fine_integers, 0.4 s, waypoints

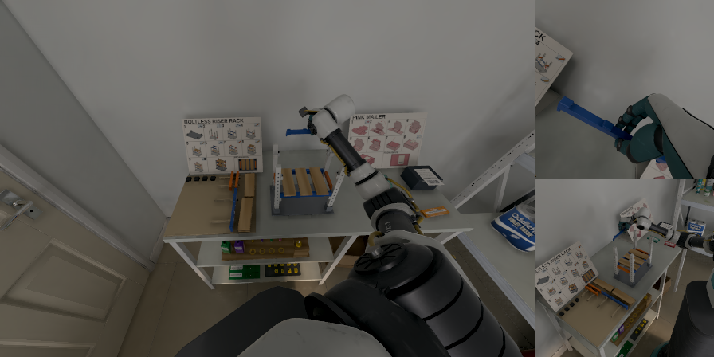R 527 -574 313, 26 -9 -96, 82 -50 27, 7, tips 14 35 124, 25 57 125, 7 58 125, -10 43 56, -22 42 51. Base. Camera 54 -60 712, 60 -37 -71, -53 -85 -1
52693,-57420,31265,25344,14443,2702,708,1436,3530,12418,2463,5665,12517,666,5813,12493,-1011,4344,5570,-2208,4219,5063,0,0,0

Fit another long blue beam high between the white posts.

53351,-56285,31579,25336,14454,2578,0,1610,5067,11908,2185,4857,12239,555,5106,12195,-1023,4368,5557,-2170,4220,5055,99,179,6
